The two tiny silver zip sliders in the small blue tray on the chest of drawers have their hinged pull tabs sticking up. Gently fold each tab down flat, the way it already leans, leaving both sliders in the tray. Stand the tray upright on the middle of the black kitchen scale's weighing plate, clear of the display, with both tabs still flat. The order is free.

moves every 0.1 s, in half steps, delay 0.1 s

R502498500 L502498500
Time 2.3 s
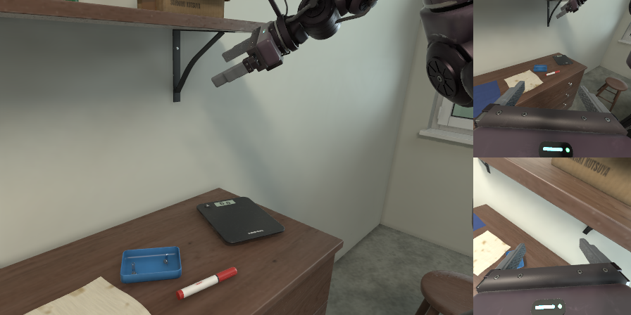C519 R492512439418549529512466593110e538434361 L508541289485532594599505515110e580549197

Re512494501
Re532482507
R504500500e545476510
Re549476513
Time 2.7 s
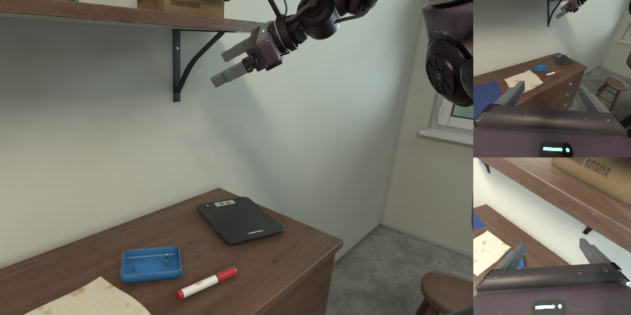C519 R492512439418549529512466593110e542432362 L507540289485532594599505515110e580549197

Re551478513 L504500500
R500506498498504500460
R497518494494508497460e477510484
R489536487492514495460e439528462
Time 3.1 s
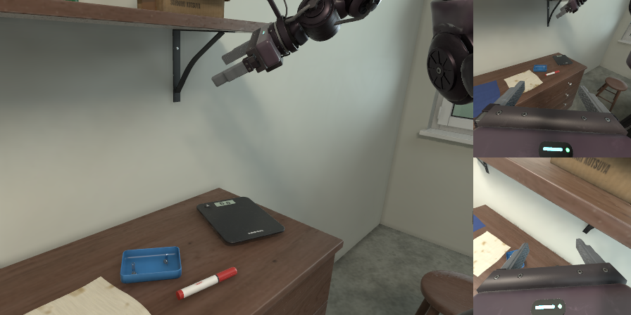C519 R492514438419550530515468593081e549429363 L508541289485532594599505515110e580549197

R484550482488522495460e432536450
R482560480484526495460e447536445
R482566478482528494460e465532449
R484570478482530494460e469532449
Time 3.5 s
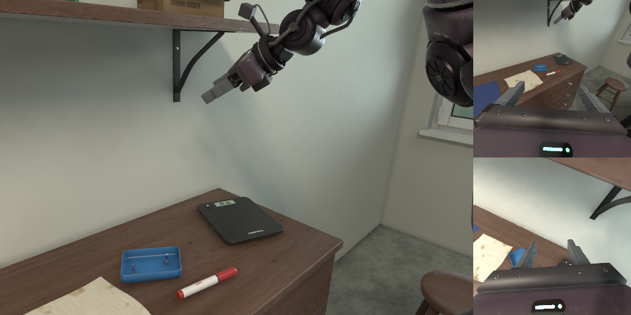C519 R488526434427557538529476593054e539435355 L507541289485532594599505515110e580549197

R484570478483532492460e476526458
R482570478483532492467e486514479
R480570476483530492500e486512495
R480568476481530492500e477522492
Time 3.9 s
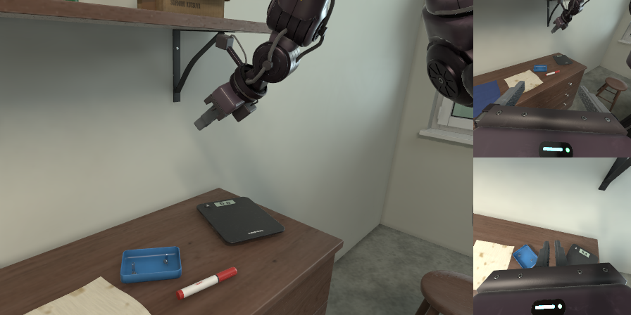C519 R483542429440566545549486586003e534440347 L508541289485532594599505515110e581549197

R480568478480532494500e467532487
R480570476482532494500e465536493
R482570474483530492500
R482570474483530492500e462540497
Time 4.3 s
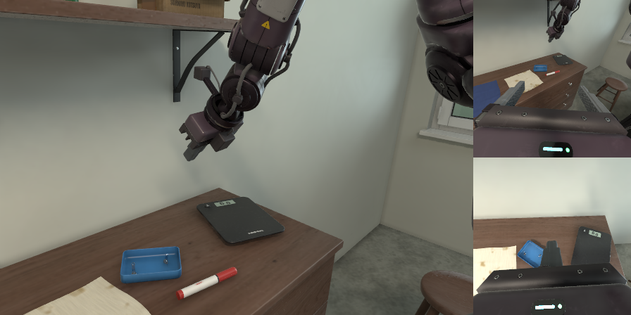C519 R477560423457577548569495572000e526448346 L507541289485532594599505515110e580549197

R482570474483530492500e457552488
R480570474480530494500e459558484
R480570474480530494500e463558491
R480566474483530492500e466554499
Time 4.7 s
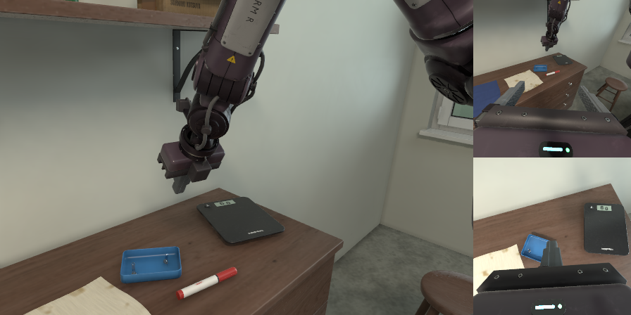C519 R473576417472585544584500554000e517459343 L508541289485532594599505515110e581549197

R482562474483530492500e469548507
R482562474482528494500e471548513
R480562474484524495500e471554513
R478562474486522495500e473556512
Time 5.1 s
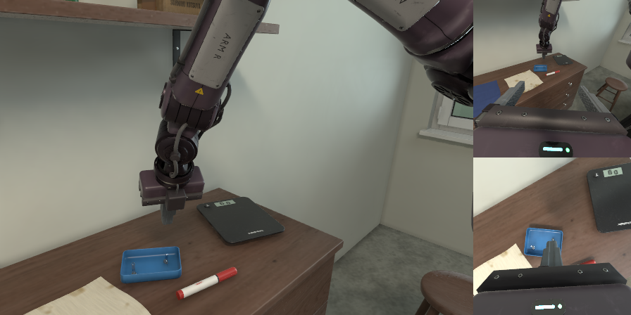C519 R468590411486592538594500534000e511470345 L508541289485532594599505515110e581549197

R474562472488520497500e477554514
R478552474490514497500e481550510
R486536481492510497500e488542501
R491520489496506500500e492532499
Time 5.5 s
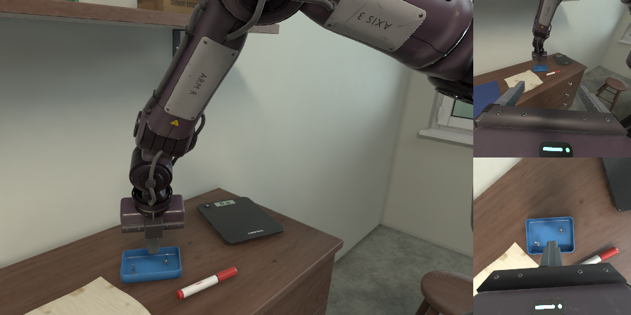C519 R463602405493594532597500523000e507481347 L507541289485532594599505515110e581549197

R498508496
hold
R502498500
hold
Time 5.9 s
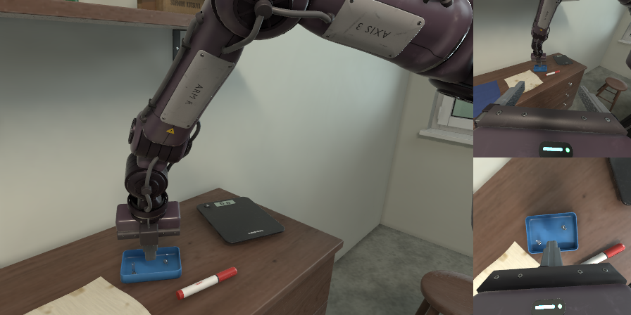C519 R462603405493595532598500522000e506482346 L508541289485532594599505515110e581549197

hold
hold
R502498502
hold
R504498502
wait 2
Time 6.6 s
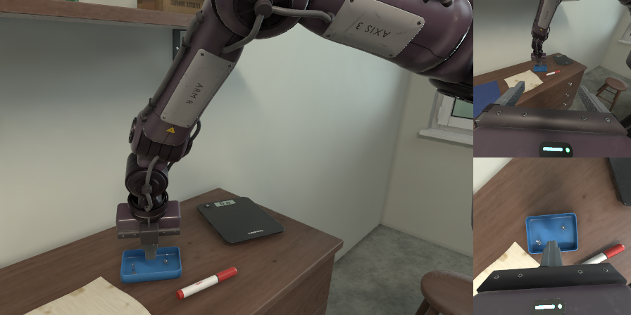C519 R462603405493595532598500522000e506482346 L508541289485532594599505515110e581549197

R489502493e498514496
R475504486e497526492
R469506483e497526494
R469508485502500500500
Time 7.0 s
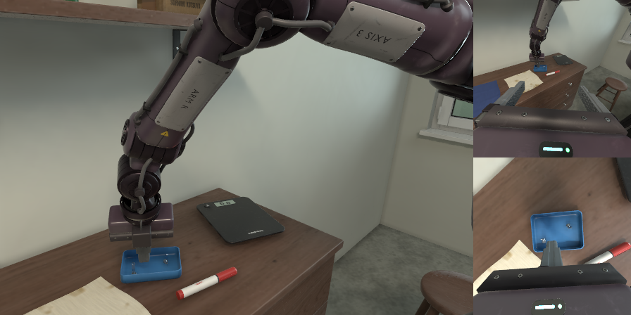C519 R458604403493595532598500522000e506485345 L508541289485532594599505515110e581549197

R480514496
R493518509e493530509
R496514520e493530511
R494508522e495522512
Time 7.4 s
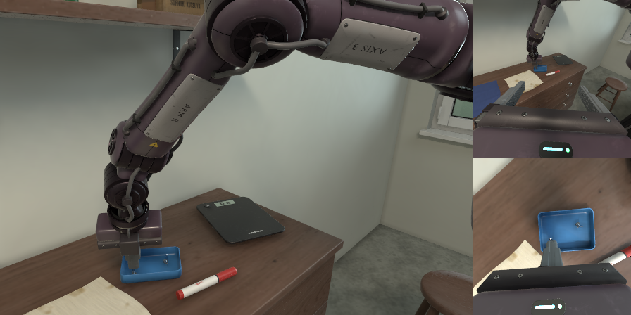C519 R454607404493594533598500522000e505491346 L508541289485532594599505515110e581549197

R494506522e495518516
R494504522e495518512
R494504520e495520510
R497508516e495522510
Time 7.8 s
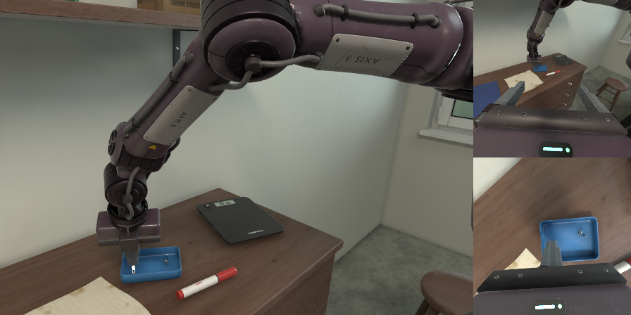C519 R452609408493594533598500522000e504494348 L508541289485532594599505515110e581549197

R497506512
R499506510
R499502510
R499494508
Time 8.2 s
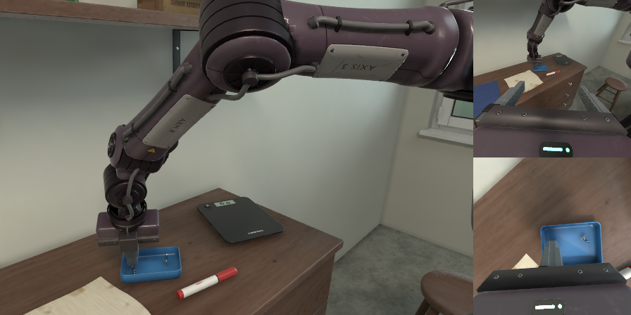C519 R451610410493594532598500522000e504497350 L508541289485532594599505515110e581549197

R502480504
R506468505
R519470514
R536480523
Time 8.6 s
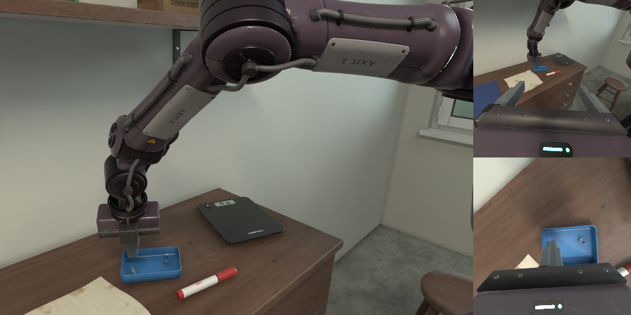C519 R453605412493594533598500522000e504493349 L508541289485532594599505515110e581549197

R546492528
R549498533498500500500
R545502530
R538504524498500500500
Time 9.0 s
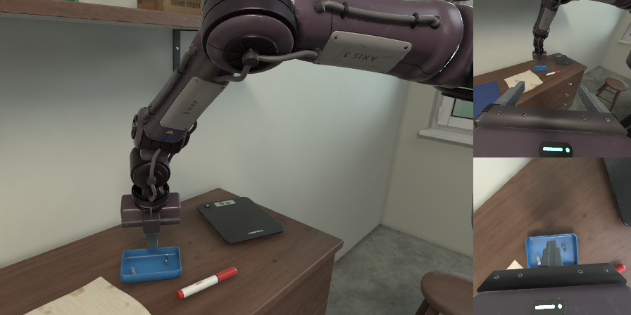C519 R462604418493595532598500522000e504491349 L508541289485532594599505515110e581549197

R525512510
R512518497
R509516489
R507508487
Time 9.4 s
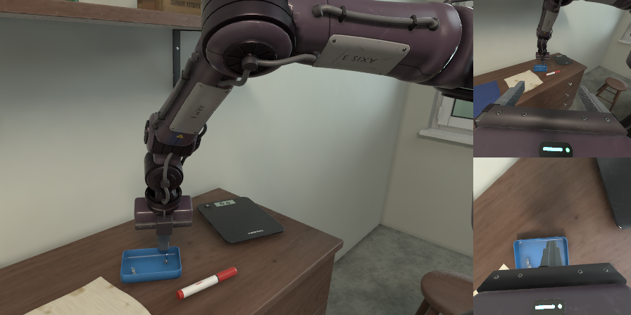C519 R466607419493595531598500522000e504493349 L508541289485532594599505515110e581549197

R507504487
R509504489
R509506491
R507506491
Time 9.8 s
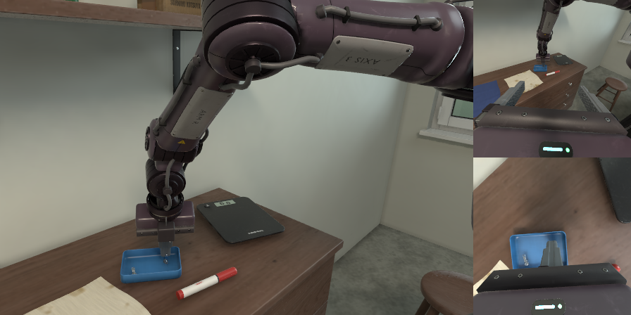C519 R468609416493595531598500522000e505493347 L508541289485532594599505515110e581549197

R505506490
R505506492
R507502493
R507496495
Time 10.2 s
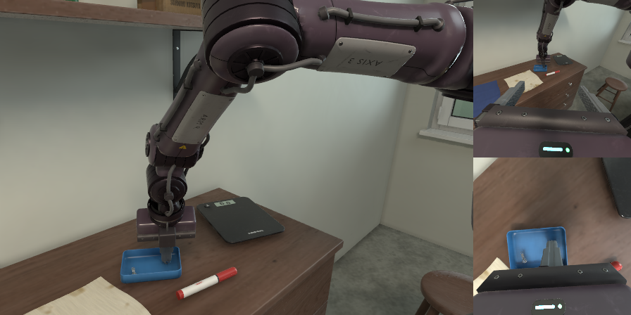C519 R468610414493595531598500522000e505494346 L508541289485532594599505515110e581549197

R504480496
R506468499500500500514
R517474508
R529486515498500500500
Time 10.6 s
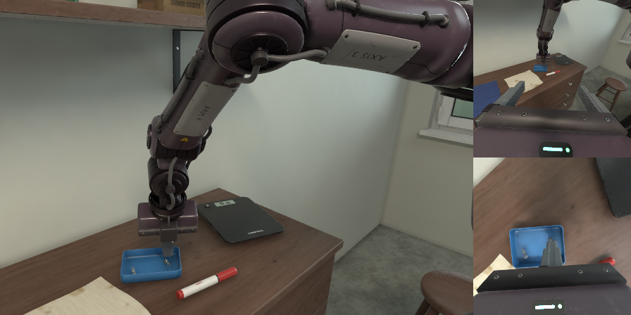C519 R470606414493595531598500522000e506490343 L508541289485532594599505515110e581549197

R529492515
R521496512
R511498507
hold
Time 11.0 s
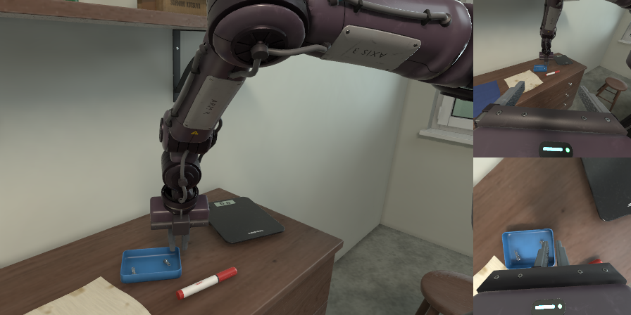C519 R475605416493595531598500522014e506489344 L508541289485532594599505515110e581549197

hold
hold
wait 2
R502510500
R502522498
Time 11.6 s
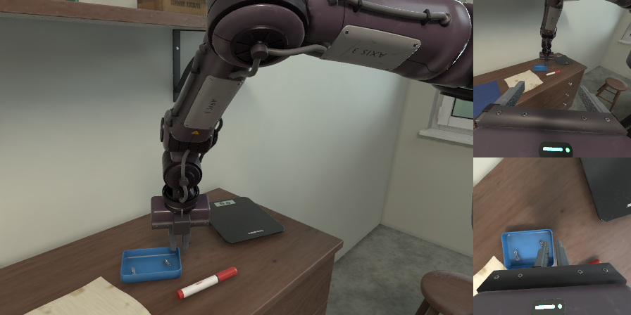C519 R475605416493595531598500522014e506490344 L508541289485532594599505515110e581549197

R502524498
R500522500
R502520502
R504516502
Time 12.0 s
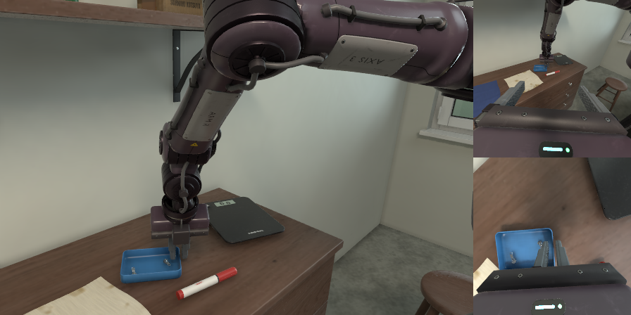C519 R475610416493595530598500522014e505493345 L508541289485532594599505515110e581549197

R502508500
hold
hold
R502500502500500500486
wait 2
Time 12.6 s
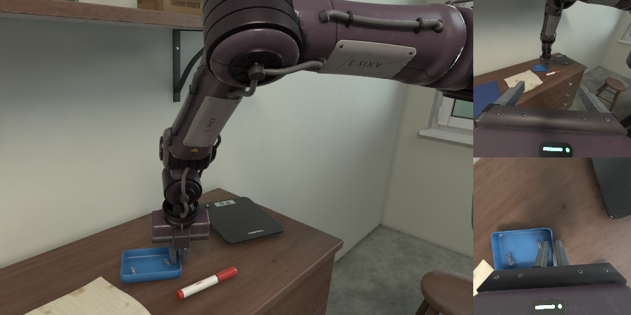C519 R475612416493595531598500522014e505495345 L508541289485532594599505515110e581549197

R502498500
hold
hold
hold
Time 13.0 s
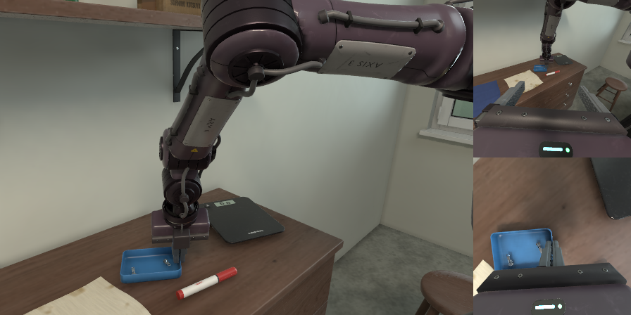C519 R475612416493595531598500522002e505495345 L508541289485532594599505515110e581549197

hold
R502482500
R502464502
R506450505
R513448511
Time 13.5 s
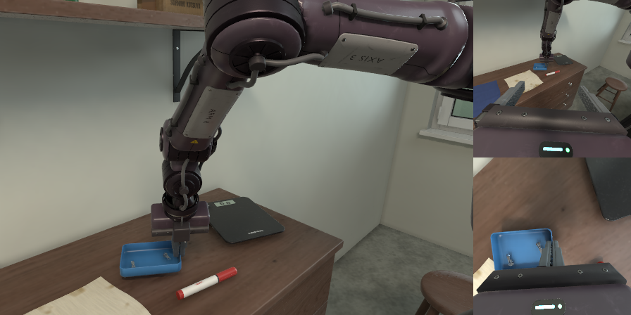C519 R475605417493595531598500522002e506490344 L508541289485532594599505515110e581549197

R528460529500496500500e501472510
R544476548500492500500
R556490565498490500500
R564496574498490500500
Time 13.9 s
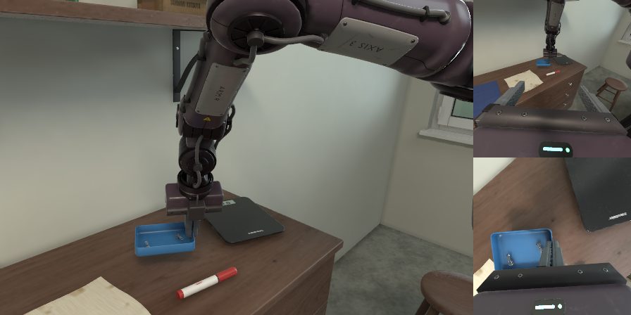C519 R484599426492595530596500527002e505487349 L508541289485532594599505515110e581549197

R567498576500490500500
R569500577502490500500
R567498576500490502500
R569498577500490500500
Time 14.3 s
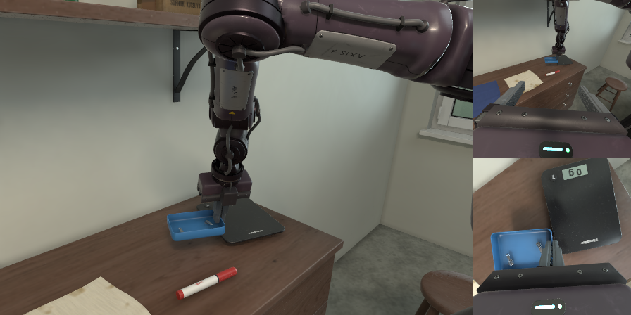C519 R499599443489595529594500534002e503490362 L508541289485532594599505515110e581549197

R567498576500490500500
R568498574500490500500
R566498570500490500500
R560498566500490502500
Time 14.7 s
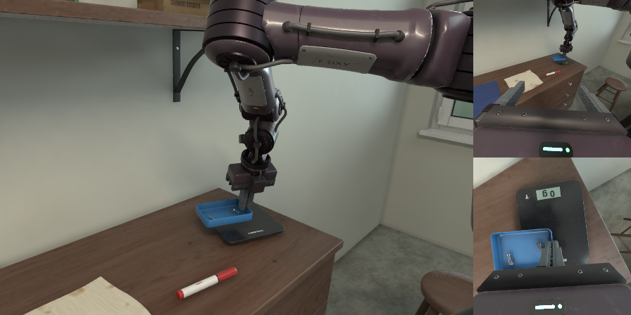C519 R513599460487595528591500542002e504495379 L508541289485532594599505515110e581549197

R549504555500492502500
R537512537500496500500
R520518520502498500500
R506522505
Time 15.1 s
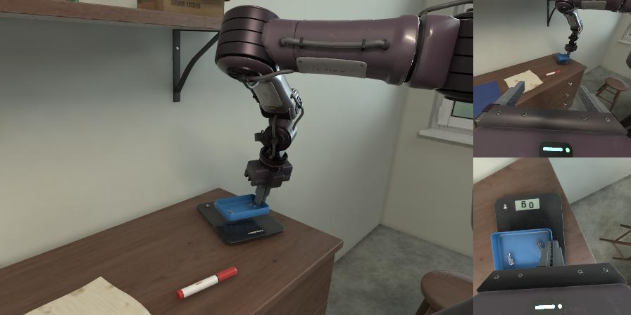C519 R522602469485595528589500546002e507500390 L508541290485532593599505515110e581549197

R502512498
hold
R502498498
hold
hold
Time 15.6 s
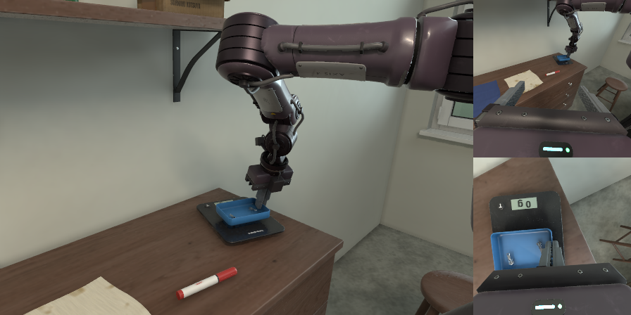C519 R522604469485595528589500546002e507501390 L508541289485532594599505515110e581549197

hold
R500498496
hold
hold
hold
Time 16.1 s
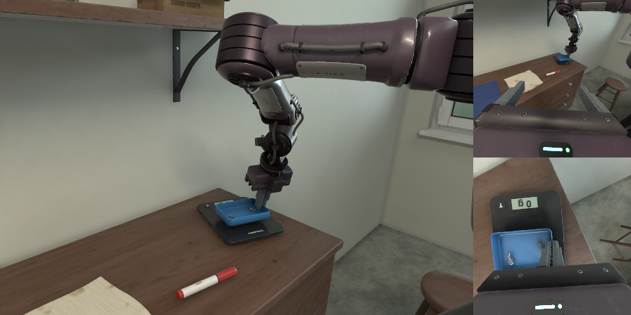C519 R521604469485595528589500546002e507501390 L508541289485532594599505515110e581549197

R502506504500498500500
R501514508500496500500
R501514506
R502512502
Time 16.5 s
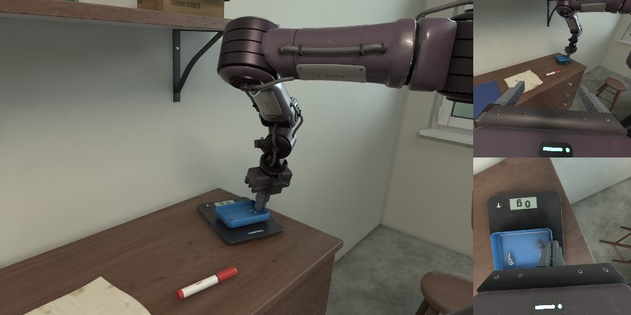C519 R521606470485595528588500547002e507502391 L508541289485532594599505515110e581549197

hold
hold
hold
R502498498500500500512
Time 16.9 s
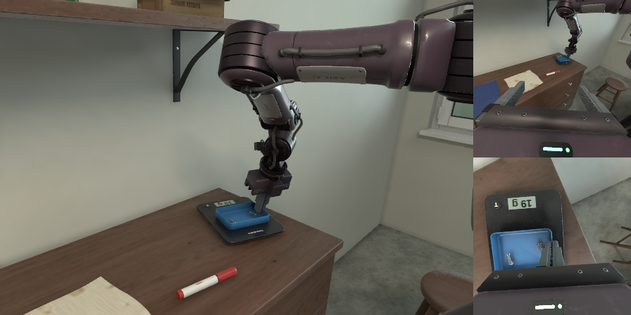C519 R521608470485595528588500547002e508503392 L508541289485532594599505515110e581549197

hold
hold
hold
hold
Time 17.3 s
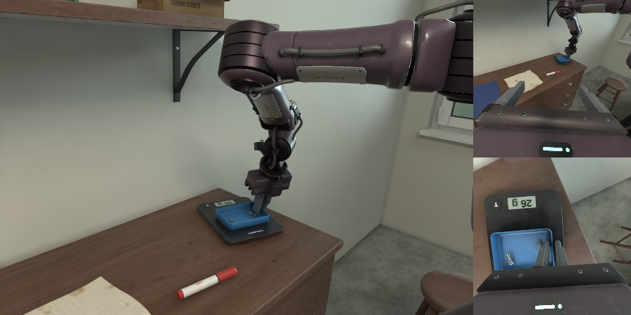C519 R521608470485595528588500547014e508503392 L508541289485532594599505515110e581549197

hold
R502496498
R502480498
R502462498500500500540
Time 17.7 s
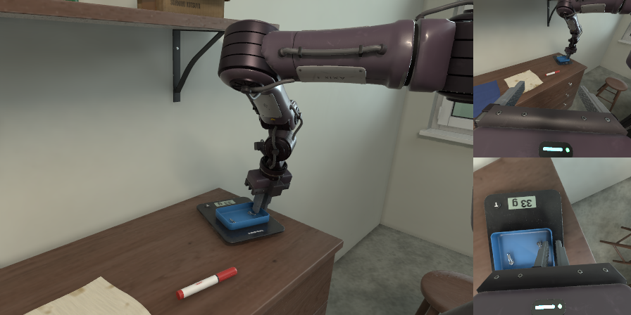C519 R521607470485595528588500547014e507503392 L508541289485532594599505515110e581549197

R502450496500500500540
R505444490500500500540
R512438479500500500540
R519434468500500500540
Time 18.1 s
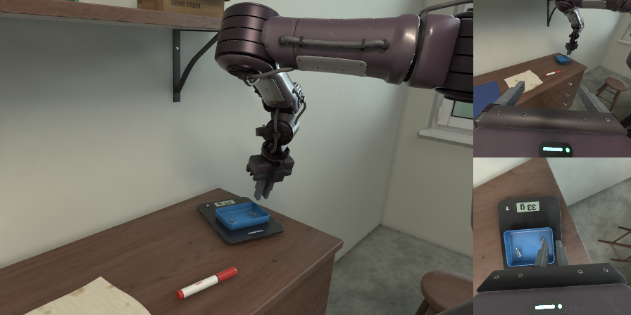C519 R523594468485595528588500547028e506496388 L508541289485532594599505515110e581549197

R522436462500500500527
R522444462
R519458470
R514472481
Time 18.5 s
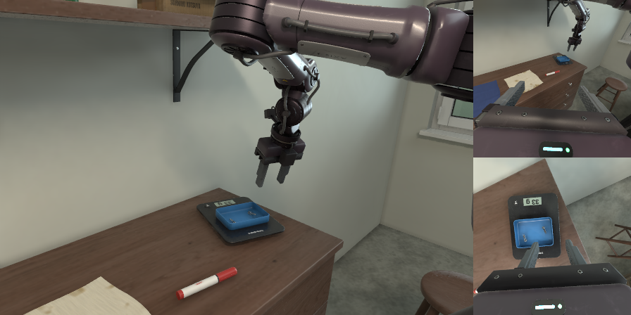C519 R526583461485595528588500547054e505490382 L508541289485532594599505515110e581549197

R507486491
R502496498
hold
hold
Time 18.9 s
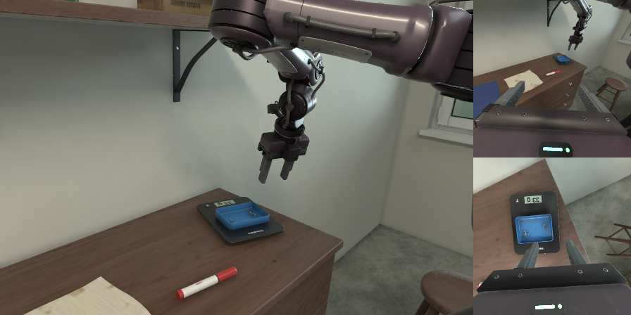C519 R527580459485595528588500547055e505488380 L508541289485532594599505515110e580549197

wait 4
R504500500
hold
hold
hold
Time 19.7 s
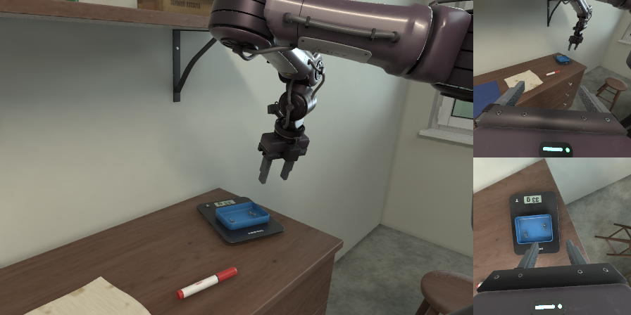C519 R527580459486595528588500547055e505488380 L508541289485532594599505515110e581549197

hold
hold
hold
hold
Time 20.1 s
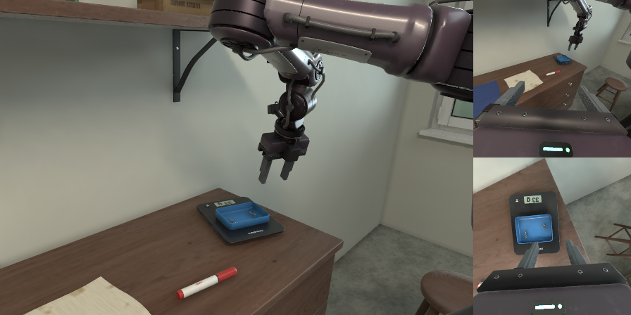C519 R527580459486595528588500547055e505488380 L508541289485532594599505515110e581549197

hold
hold
